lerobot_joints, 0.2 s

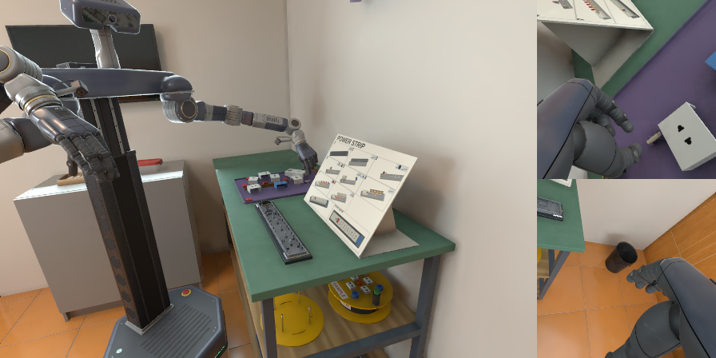R joints 85 81 -43 134 94 -100 35, 321 -259 313, 0 0 -100, 98 17 0, 96, tips 15 -12 123, 21 106 124, 4 106 125, -13 107 122, -28 104 102. L joints 83 78 -99 44 128 -64 -101, 440 608 60, 15 15 -98, -71 70 0, 6, tips 15 -32 124, 16 -62 125, 6 -44 74, -10 -40 66, -21 -39 59. Torso joints 560. Base. Camera 911 -516 454, -50 80 -33, 86 51 -6
{"right_j1.pos": 85.0, "right_j2.pos": 81.1, "right_j3.pos": -42.6, "right_j4.pos": 134.3, "right_j5.pos": 94.3, "right_j6.pos": -100.2, "right_j7.pos": 35.0, "right_grip.pos": 100, "right_thumb_x.pos": 15.0, "right_thumb_y.pos": -12.1, "right_thumb_z.pos": 123.1, "right_index_x.pos": 21.1, "right_index_y.pos": 105.7, "right_index_z.pos": 124.2, "right_middle_x.pos": 4.0, "right_middle_y.pos": 106.3, "right_middle_z.pos": 125.3, "right_ring_x.pos": -12.5, "right_ring_y.pos": 106.7, "right_ring_z.pos": 121.6, "right_little_x.pos": -28.1, "right_little_y.pos": 104.4, "right_little_z.pos": 102.2, "left_j1.pos": 83.2, "left_j2.pos": 78.3, "left_j3.pos": -99.2, "left_j4.pos": 44.4, "left_j5.pos": 128.0, "left_j6.pos": -63.8, "left_j7.pos": -100.5, "left_grip.pos": 6, "left_thumb_x.pos": 15.0, "left_thumb_y.pos": -31.8, "left_thumb_z.pos": 123.9, "left_index_x.pos": 15.7, "left_index_y.pos": -61.7, "left_index_z.pos": 125.2, "left_middle_x.pos": 6.2, "left_middle_y.pos": -43.6, "left_middle_z.pos": 74.4, "left_ring_x.pos": -9.5, "left_ring_y.pos": -40.0, "left_ring_z.pos": 66.1, "left_little_x.pos": -21.2, "left_little_y.pos": -38.7, "left_little_z.pos": 59.3, "t1.pos": 560.0, "forward.pos": 0.0, "left.pos": 0.0, "turn_left.pos": 0.0}

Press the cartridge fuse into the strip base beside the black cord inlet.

{"right_j1.pos": 85.0, "right_j2.pos": 81.1, "right_j3.pos": -42.6, "right_j4.pos": 134.3, "right_j5.pos": 94.3, "right_j6.pos": -100.2, "right_j7.pos": 35.0, "right_grip.pos": 100, "right_thumb_x.pos": 14.9, "right_thumb_y.pos": -12.0, "right_thumb_z.pos": 123.1, "right_index_x.pos": 21.1, "right_index_y.pos": 105.6, "right_index_z.pos": 124.3, "right_middle_x.pos": 3.9, "right_middle_y.pos": 106.3, "right_middle_z.pos": 125.3, "right_ring_x.pos": -12.6, "right_ring_y.pos": 106.7, "right_ring_z.pos": 121.6, "right_little_x.pos": -28.1, "right_little_y.pos": 104.3, "right_little_z.pos": 102.2, "left_j1.pos": 83.2, "left_j2.pos": 78.4, "left_j3.pos": -99.3, "left_j4.pos": 44.6, "left_j5.pos": 127.9, "left_j6.pos": -63.7, "left_j7.pos": -100.4, "left_grip.pos": 6, "left_thumb_x.pos": 15.1, "left_thumb_y.pos": -32.3, "left_thumb_z.pos": 124.0, "left_index_x.pos": 15.3, "left_index_y.pos": -61.5, "left_index_z.pos": 125.3, "left_middle_x.pos": 6.1, "left_middle_y.pos": -43.6, "left_middle_z.pos": 73.9, "left_ring_x.pos": -9.5, "left_ring_y.pos": -40.0, "left_ring_z.pos": 65.8, "left_little_x.pos": -21.4, "left_little_y.pos": -38.8, "left_little_z.pos": 59.0, "t1.pos": 560.0, "forward.pos": 0.0, "left.pos": 0.0, "turn_left.pos": 0.0}
